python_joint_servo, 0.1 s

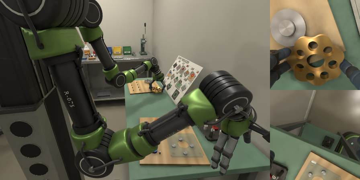R joints 14 1 127 23 -84 149, 515 -280 172, 17 -3 -98, -91 -38 -15, 126, tips 0 -75 146, 12 74 147, -12 74 147. L joints 36 16 86 26 -80 113, 529 518 29, -2 20 -98, 88 -46 -12, 74, tips 0 46 145, 12 -45 147, -12 -45 147. Torso joints 691. Base. Camera 191 -540 515, 13 90 -41, 99 -16 -3
right.servo_j([0.241, 0.025, 2.217, 0.401, -1.473, 2.606])
right.gripper.move(0.126)
right.move_thumb(0.000, -0.075, 0.146)
right.move_index(0.012, 0.074, 0.147)
right.move_middle(-0.012, 0.074, 0.147)
left.servo_j([0.629, 0.276, 1.508, 0.461, -1.392, 1.964])
left.gripper.move(0.074)
left.move_thumb(0.000, 0.046, 0.145)
left.move_index(0.012, -0.045, 0.147)
left.move_middle(-0.012, -0.045, 0.147)
torso.move(0.691)
base.move(0.000, 0.000, 0.000)

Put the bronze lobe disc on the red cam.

right.servo_j([0.242, 0.024, 2.216, 0.401, -1.472, 2.606])
left.servo_j([0.630, 0.279, 1.538, 0.459, -1.421, 1.978])
left.gripper.move(0.059)
left.move_thumb(0.000, 0.032, 0.145)
left.move_index(0.012, -0.034, 0.147)
left.move_middle(-0.012, -0.033, 0.146)
